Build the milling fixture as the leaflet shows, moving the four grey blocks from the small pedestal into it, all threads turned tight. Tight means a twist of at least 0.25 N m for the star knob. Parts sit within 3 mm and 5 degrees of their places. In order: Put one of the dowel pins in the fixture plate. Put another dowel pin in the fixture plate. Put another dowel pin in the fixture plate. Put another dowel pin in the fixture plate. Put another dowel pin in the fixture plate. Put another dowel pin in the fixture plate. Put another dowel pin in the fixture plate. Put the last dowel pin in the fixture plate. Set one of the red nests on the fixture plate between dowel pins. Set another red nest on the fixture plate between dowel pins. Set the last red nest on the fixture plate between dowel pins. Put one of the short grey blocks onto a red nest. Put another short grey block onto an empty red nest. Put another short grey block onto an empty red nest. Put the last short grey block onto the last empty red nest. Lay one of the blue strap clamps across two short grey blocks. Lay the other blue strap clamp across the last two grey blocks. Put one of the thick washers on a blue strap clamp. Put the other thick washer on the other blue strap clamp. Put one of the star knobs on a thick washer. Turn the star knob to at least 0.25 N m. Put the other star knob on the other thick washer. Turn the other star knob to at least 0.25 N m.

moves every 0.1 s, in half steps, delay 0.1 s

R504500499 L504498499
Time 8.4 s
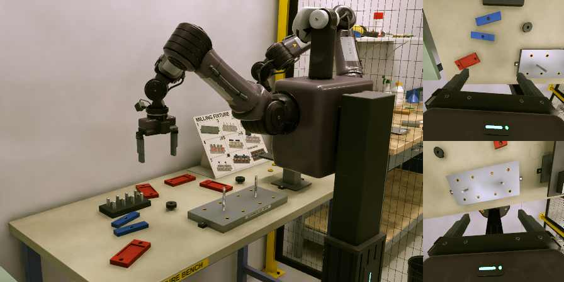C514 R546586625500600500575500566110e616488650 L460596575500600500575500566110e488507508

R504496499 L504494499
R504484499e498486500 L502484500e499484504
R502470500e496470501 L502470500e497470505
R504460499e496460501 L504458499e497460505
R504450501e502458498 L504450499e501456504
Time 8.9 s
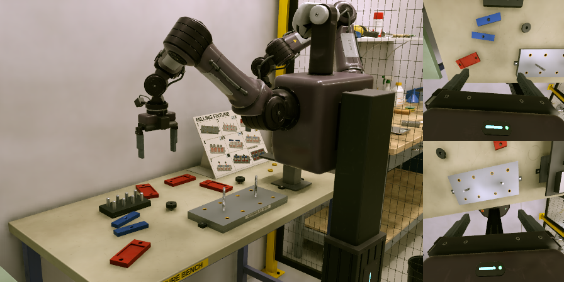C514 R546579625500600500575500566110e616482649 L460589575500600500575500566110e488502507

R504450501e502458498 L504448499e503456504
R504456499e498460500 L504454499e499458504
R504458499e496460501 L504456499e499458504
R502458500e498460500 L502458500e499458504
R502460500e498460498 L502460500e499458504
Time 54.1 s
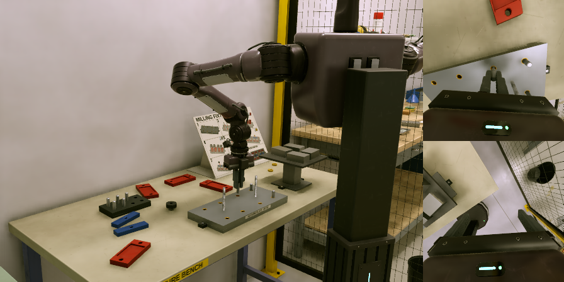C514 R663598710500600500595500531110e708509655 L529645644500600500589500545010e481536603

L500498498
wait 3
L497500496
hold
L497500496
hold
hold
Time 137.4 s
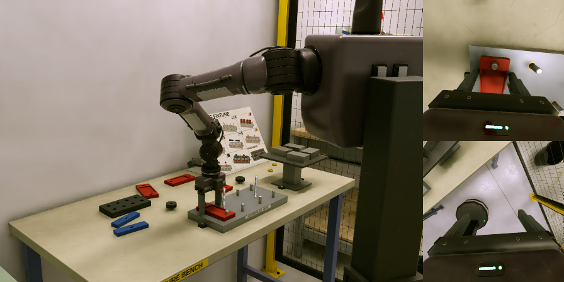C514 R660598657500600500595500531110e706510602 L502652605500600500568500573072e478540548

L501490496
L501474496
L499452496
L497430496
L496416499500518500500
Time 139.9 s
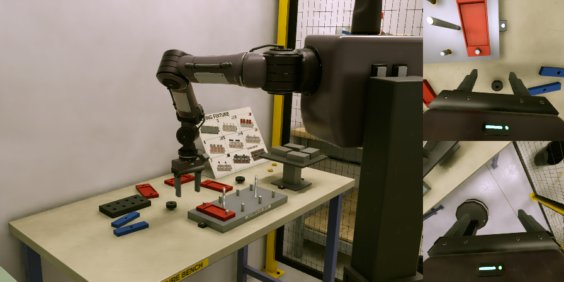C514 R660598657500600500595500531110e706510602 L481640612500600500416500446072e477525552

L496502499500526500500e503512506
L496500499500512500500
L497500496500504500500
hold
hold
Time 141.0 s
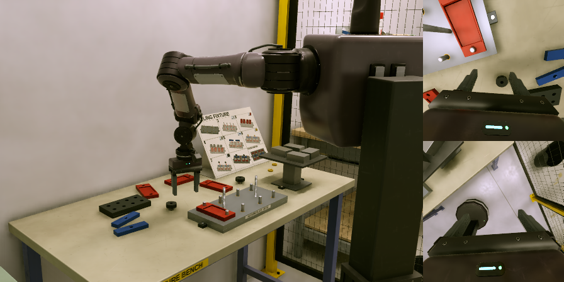C514 R657598665500600500595500531110e703510609 L478640619500600500410500457072e475526558

B536502500
B540502500
L501498496 B543502500
B544502500
B544502499
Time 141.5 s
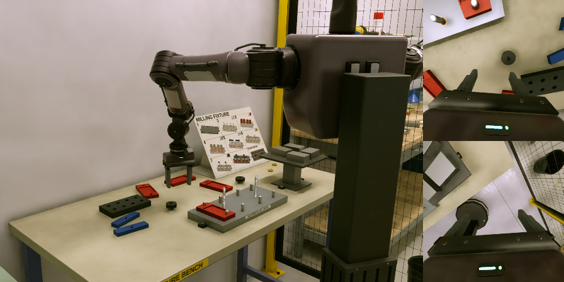C514 R649598686500600500595500531110e696510629 L470641641500600500410500457072e467526579

B543501500
B540501500
B535502500
B529502500
B523501500
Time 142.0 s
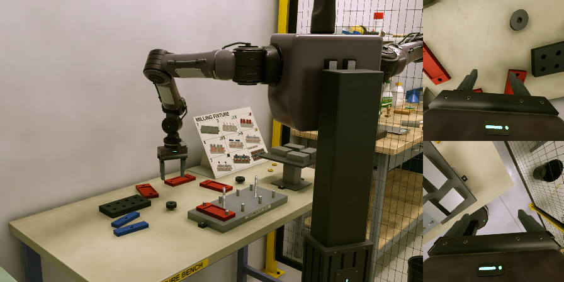C514 R643598704500600500595500531110e689510648 L463641659500600499410500457072e460526598

B515500500
B507500500
hold
hold
hold
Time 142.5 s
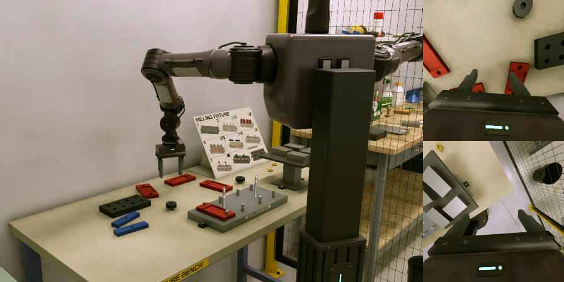C514 R642598707500600500595500531110e688510652 L462640661500600500410500457072e458526601

hold
hold
hold
hold
hold
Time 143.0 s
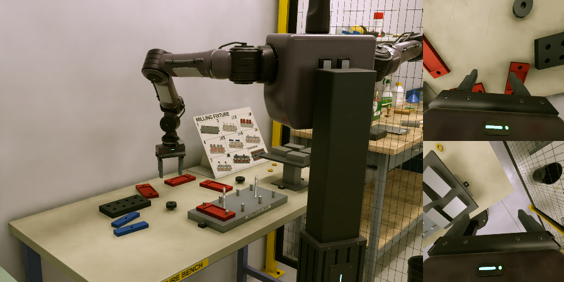C514 R641598707500600500595500531110e687510652 L462641662500600500410500457072e459526602

L487504496
L471512495
L454522494
L442528496
L436530496
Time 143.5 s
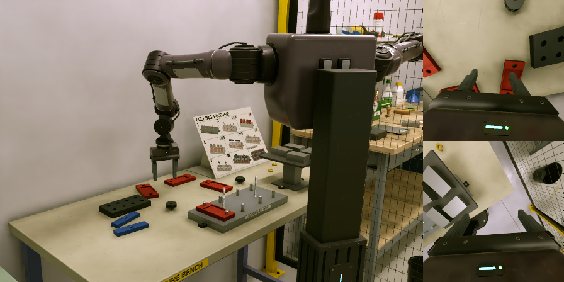C514 R641598707500600500595500531110e687510652 L451646661501600500410500457072e459529603

L438528495e512536512
L448524491
L460520491
L473512497
L486506499
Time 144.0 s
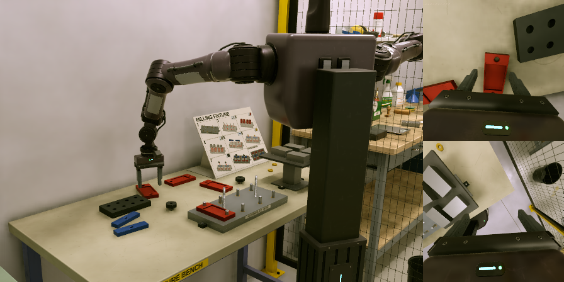C514 R641598707500600500595500531110e687509652 L440652660501600500410500457072e462535605

L494500499
hold
hold
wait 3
L504498497
hold
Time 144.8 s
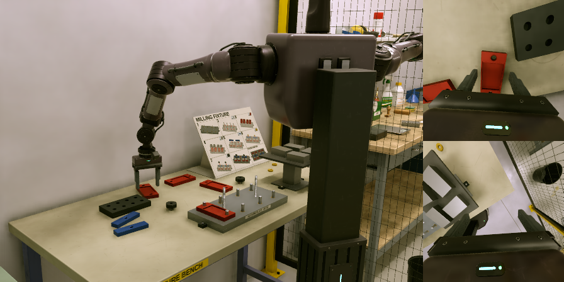C514 R641598707500600500595500531110e687509652 L439652661500600500410500457072e462536605

hold
hold
L503510493
L507522493500502502500
L507528493
L504524497
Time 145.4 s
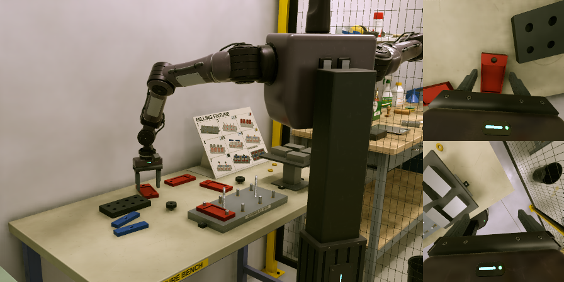C514 R641598707500600500595500531110e687509652 L440656660500600500409500458072e463538606

L502518498
L502510498
L500504498
hold
L501498496
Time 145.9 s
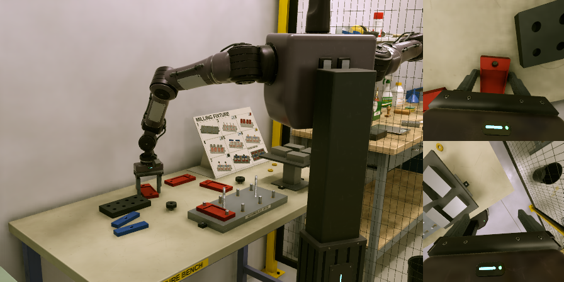C514 R641598707500600500595500531110e687509652 L440659660500600500409500458072e464541607

L501498496
L500498498500500500460
L502498498500500500460
L502498498500500500460
L500498498
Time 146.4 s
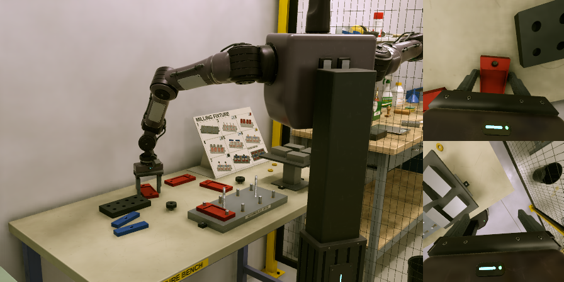C514 R641598707500600500595500531110e687509652 L440660660500600500409499458072e464541607

hold
L501498496500500500460
L501498496500500500490
L501498496500500500490
L502498498500500500490
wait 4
L502482498
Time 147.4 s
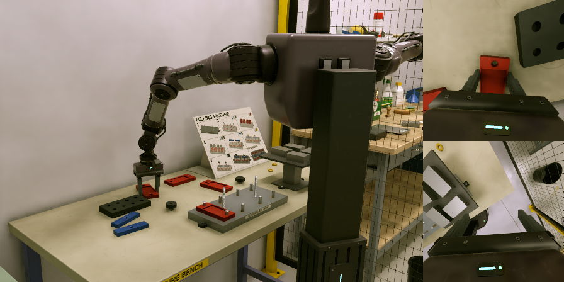C514 R641598707500600500595500531110e687509652 L440659660500600500409500458059e464541607

L501462496
L500438498
L502420498
L504410497
L511414494500498500500
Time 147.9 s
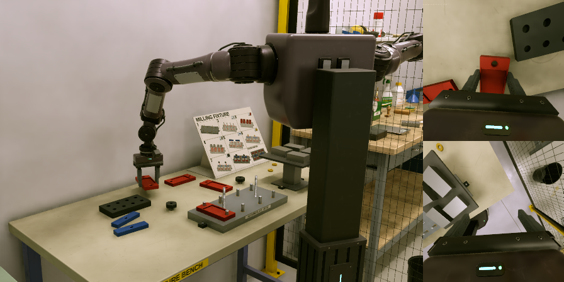C514 R641598707500600500595500531110e687510652 L440645660500600500409499458059e458530601

L540434486500496500500
L571456477500492500500
L590472471500490500500
L598482470500490500500e492490481
L602488471500490498500e497496493
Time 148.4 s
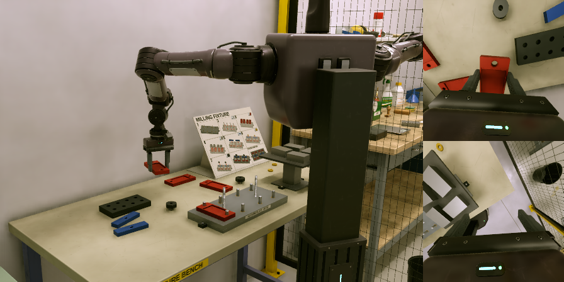C514 R641598707500600500595500531110e687510652 L456632655499600500412499452059e454523591

L602492469500490498500e498500498
L604492468500490500500e501498506
L604490468500488500500
L602490469500488498500
L602492467500490498500
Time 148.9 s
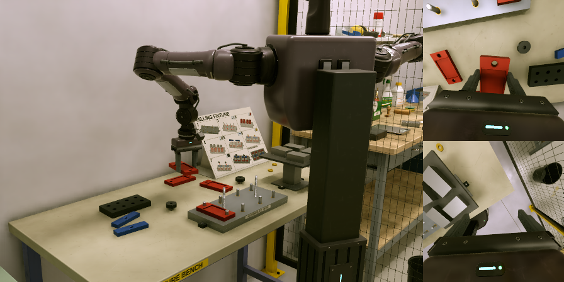C514 R641598707500600500595500531110e687510652 L484630647499600500418499443059e454523591

L602492467500490500500
L602490469502490500500
L602490469502490500500
L602490469500488500500
L602492469500488498500
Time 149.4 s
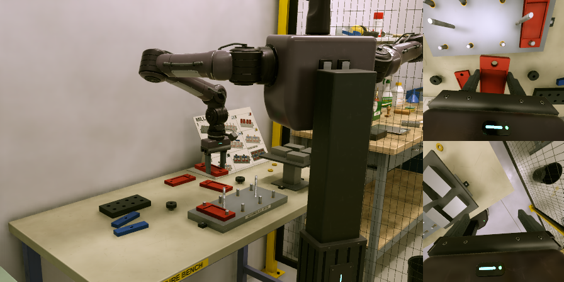C514 R642598707500600500595500531110e687510652 L512628639499600500424500435059e459527602

L602492469500490498500e546510571
L598494470500490500500
L588496471500490500500
L563504478
L534516488502496500500
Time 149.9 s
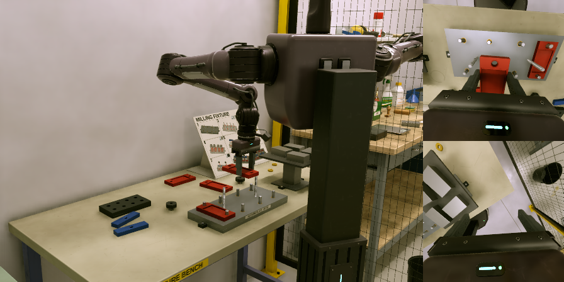C514 R642598707500600500595500531110e687510652 L538627631500600500430500428059e472531620

L515540491
L509556492
L507556495
L506544497
L504528497500498500500
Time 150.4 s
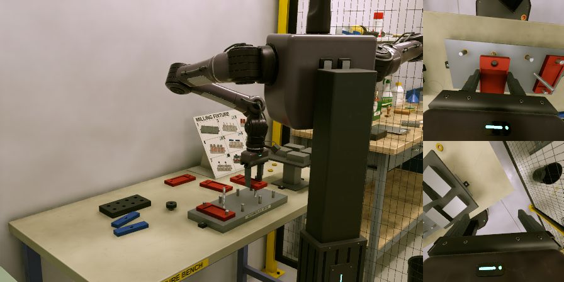C514 R641598707500600500595500531110e687510652 L543640630500600500431500428059e476540621

L502514498
hold
L497498496
hold
hold
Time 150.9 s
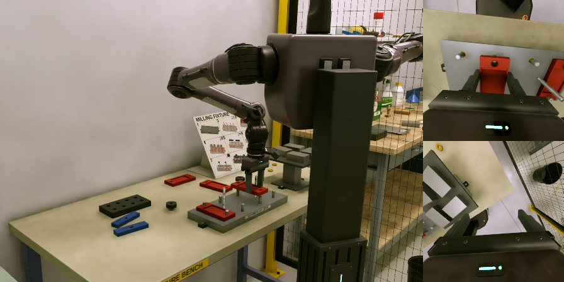C514 R642598707500600500595500531110e687510652 L543643630500600500432500427059e476542621

hold
hold
L498498498
hold
L498498498
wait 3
L500502498
L500508498500502500500
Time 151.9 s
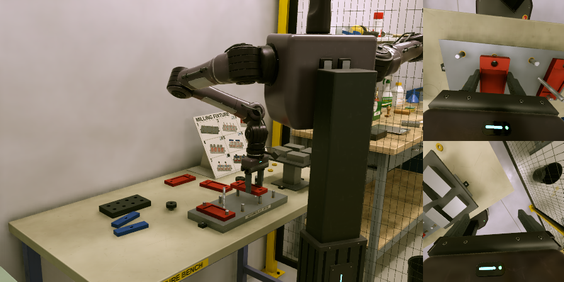C514 R642598707500600500595500531110e687510652 L543643630500600500432500427059e476542621

L500510498
L500508498
L500508498
L499510496
L499510496
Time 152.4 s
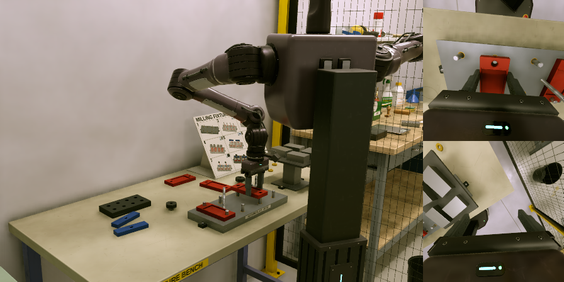C514 R642598707500600500595500531110e687510652 L543646630500600500431500427059e477543621

L497508496
L498508498
L498510498
L500510498
L500508498
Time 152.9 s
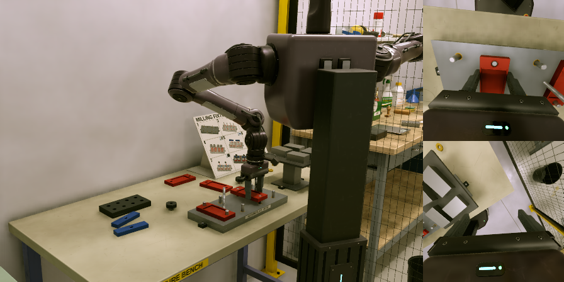C514 R642598707500600500595500531110e687510652 L543649630500600499431500427059e478545621

L500508498502500502500
L500508498
L500508498
L500510498
L497508496
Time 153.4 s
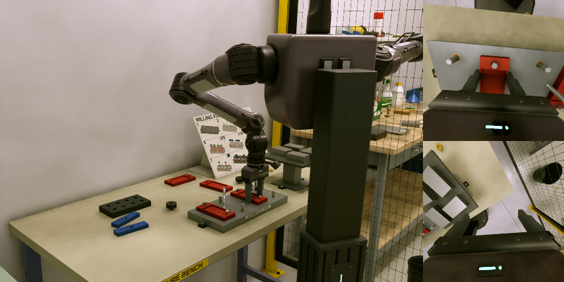C514 R642598707500600500595500531110e687510652 L543652630499600500431500427059e479547621

hold
hold
L500498498
hold
hold
hold
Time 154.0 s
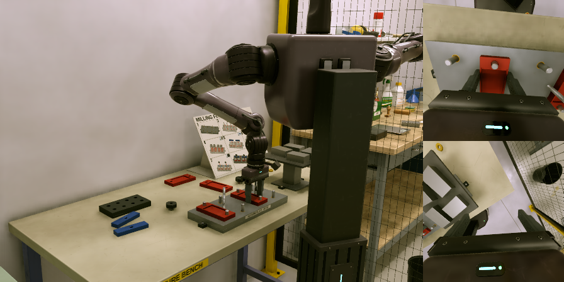C514 R642598707500600500595500531110e687510652 L543652630499600500431500427059e479547621

R499498496500500500462 L498500498500500500513
hold
hold
hold
R498498498
L499498496
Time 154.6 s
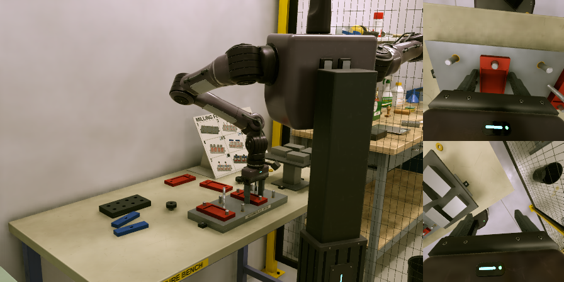C514 R642598707500600500595500531080e687510652 L543653630499600500431500428072e479547621

hold
hold
R497496496 L500496498
R491488498500494500500 L500482498
R482482499500486500500 L497464496
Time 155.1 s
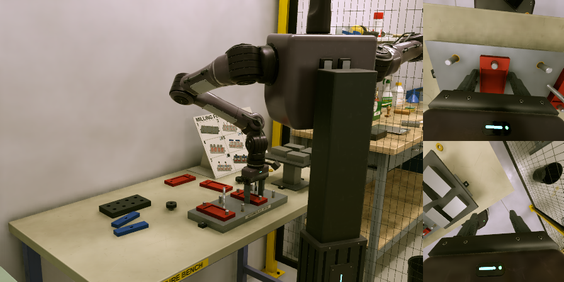C514 R641598707500600500595500531072e687509653 L543652630499600500431499427072e478546621

R466484502500474500500 L497442496
R448492506500460500500 L498424498
R436496508502450500500 L498408498
R428496509502446500500 L498396498e490424514
R427498510500444500500 L500392498e498392523
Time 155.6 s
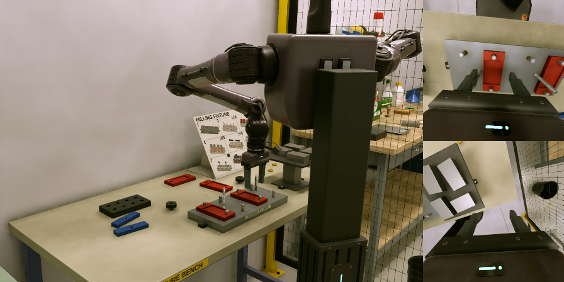C514 R629595710500600500579500562072e678506660 L543632630500600500431500427072e475533622

R427498510500442500500e464492527 L499392496e505384513
R427498510500442500500e433482535 L499392496e502386502
R427498510500444498500e425476534 L497394496500498500500e499388484
R425496512502442500500e428484530 L486404499500488498500e488404466
R426498508502442500500e432492527 L466422502498474498500e476420448
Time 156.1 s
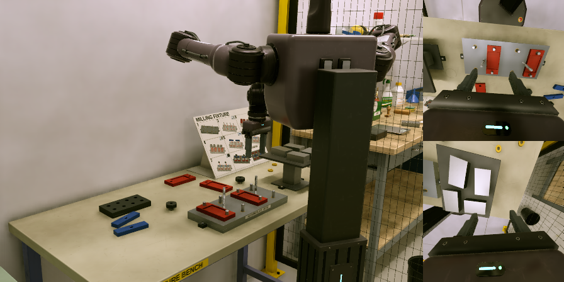C514 R609595713500600500535500594072e661501669 L542603630499600501433500426072e474503620

R427498510500444500500e429492523 L435456510498444500500e455454431
R428500509500446500500e426494520 L408486517500420500500e438496416
R432510509500450500500 L394498520500410498500e436516410
R442518507502456500500 L390500520500408500500
R456518506502464502500 L393500518500408500500
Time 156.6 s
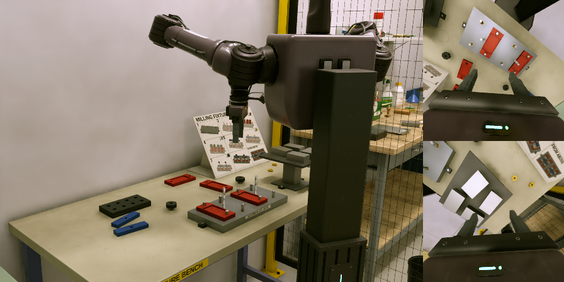C514 R588598717501600500480500598072e643500674 L517595636500600500500500400072e459501597

R470514504500474502500 L397500517500410500500
R482508501500482500500 L398498519500410502500
R492506499500490500500 L398498519498410502500
L398500519498410500500e489512461
R502500500 L398500521500410500500e492510469
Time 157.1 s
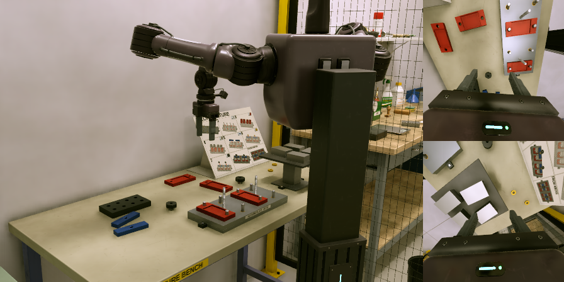C514 R583600718500600500465500594072e638502675 L488595641501600499576499435072e452507579

R502498500 L396498521500408502500e494510479
L400500519500410502500e499508494
L412506516500422502500
R504498497500498500500 L425512514500434502500
R504498497 L443516511500448502500
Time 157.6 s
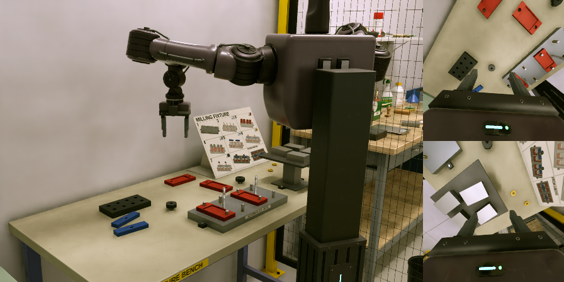C514 R582600718500600500465500594072e637502675 L462597646501600500600499509072e451510575

L459516508500462500500
L474512505500474500500
L486506503500486502500
L496502501500494502500
hold
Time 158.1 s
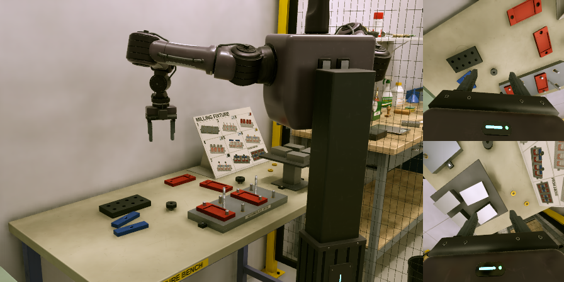C514 R582600718500600500464500593072e638501675 L454600648501600500595499530072e451512577

hold
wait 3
L506496499
hold
hold
L504498497
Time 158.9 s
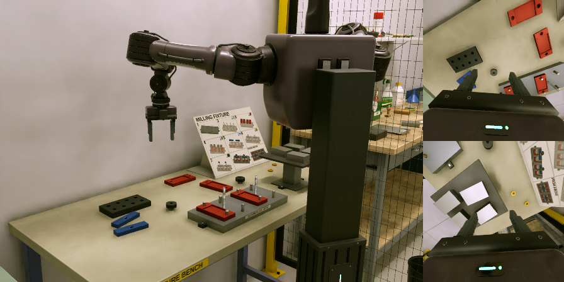C514 R583600718500600500464500593072e637501675 L455600648501600500595500530072e451512577

B501503504
B504511514
B507523527
B510534540
B513542551
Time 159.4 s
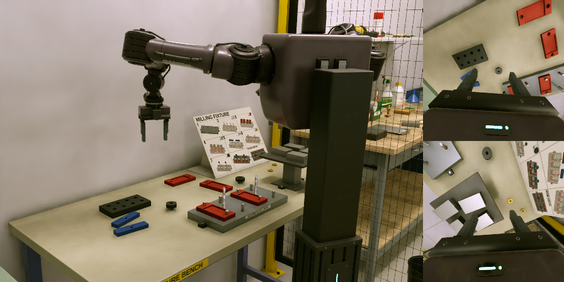C514 R564601718499600499458500591072e620502678 L442599638500600499593501537072e442512567

B514548558
B515552562
B515553563
B514551561
B513546556
